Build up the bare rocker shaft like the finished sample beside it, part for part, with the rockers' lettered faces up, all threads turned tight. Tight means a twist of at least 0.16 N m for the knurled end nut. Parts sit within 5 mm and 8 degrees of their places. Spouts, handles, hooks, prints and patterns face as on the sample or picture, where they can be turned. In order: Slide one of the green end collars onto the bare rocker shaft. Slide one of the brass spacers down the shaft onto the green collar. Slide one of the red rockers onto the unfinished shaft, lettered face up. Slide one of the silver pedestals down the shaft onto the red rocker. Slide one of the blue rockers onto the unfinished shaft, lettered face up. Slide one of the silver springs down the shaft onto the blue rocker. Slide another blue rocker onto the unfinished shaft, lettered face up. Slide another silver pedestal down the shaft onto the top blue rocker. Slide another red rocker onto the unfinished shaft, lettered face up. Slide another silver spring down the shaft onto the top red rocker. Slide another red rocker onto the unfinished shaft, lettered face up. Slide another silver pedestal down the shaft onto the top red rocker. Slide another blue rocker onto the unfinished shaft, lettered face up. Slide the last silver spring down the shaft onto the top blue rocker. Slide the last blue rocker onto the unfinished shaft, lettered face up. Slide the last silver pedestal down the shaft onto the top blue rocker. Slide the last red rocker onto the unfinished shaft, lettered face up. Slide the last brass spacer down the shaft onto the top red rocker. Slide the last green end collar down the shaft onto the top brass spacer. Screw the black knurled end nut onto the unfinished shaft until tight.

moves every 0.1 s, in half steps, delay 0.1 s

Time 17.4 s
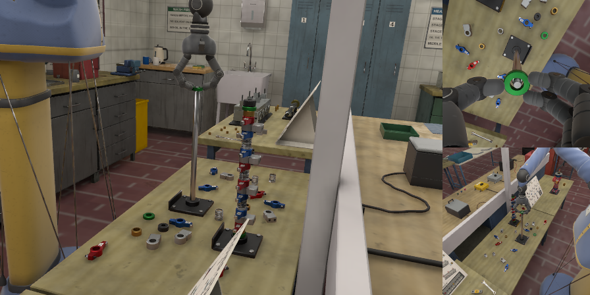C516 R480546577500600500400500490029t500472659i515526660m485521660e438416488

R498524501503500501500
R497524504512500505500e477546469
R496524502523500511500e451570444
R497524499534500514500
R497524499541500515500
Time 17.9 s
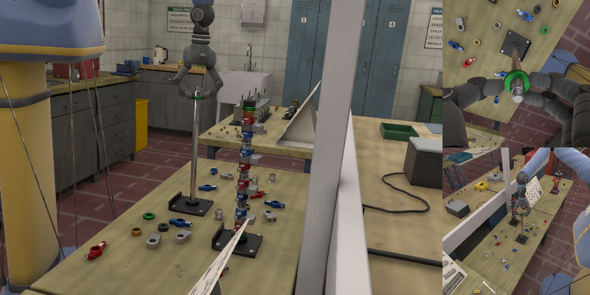C516 R480553577496600508401497490029t500472659i515526660m485521660e435425483

R499522503544500516500
R499522503542500517500
R499522503537500515500
R497526504528502511500i500494498m500498499
R497540504516502505500t500503499m500499499e495526494
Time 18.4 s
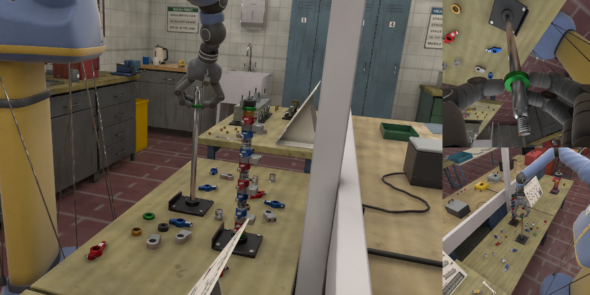C516 R480559577483590540402487487028t500472658i515525660m485520660e422439472

R496556505t500504499m500499499
R496580505
R497602504500500500500
R497616504e538554521
R496620502e535552525
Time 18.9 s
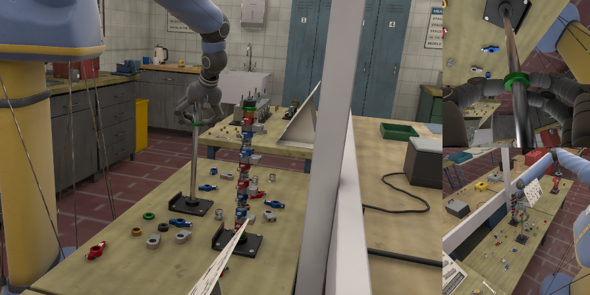C516 R480577577479585549402484486027t500472658i515525660m485519659e425448474

R495618503e533554526
R496616505
R497618504
R497620504
R496620502e532570537
